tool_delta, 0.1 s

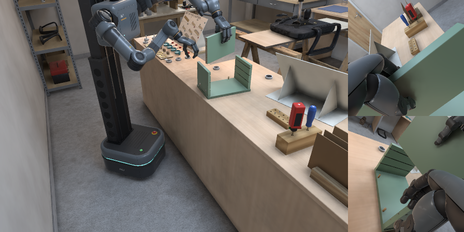R 76 612 1678, 13 99 -4, 93 -14 -35, 30, tips 17 24 123, 26 70 124, 6 70 124, -15 71 121. L 256 506 1611, 0 100 0, -59 0 80, 9, tips 17 -34 123, 25 -60 124, 6 -59 124, -14 -58 121. Base. Camera 814, -3 54 84, 100 6 0

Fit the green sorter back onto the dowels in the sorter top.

R500500500500500500501t500500500i500500500m500500500r500500500 L497503505504503505491t507457474i498529485m500514493r501507497 B500500500
